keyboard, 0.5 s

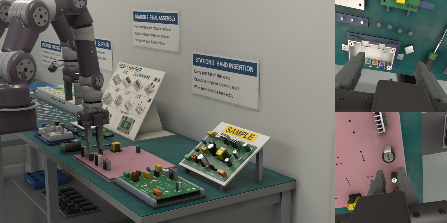R -251 497 1813, 1 100 -1, -86 0 -51, 26. L -375 401 2162, 0 100 0, 51 0 -86, 94. Base. Camera 555, 0 21 98, 100 1 0

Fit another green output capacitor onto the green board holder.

R> a14 f10 w21
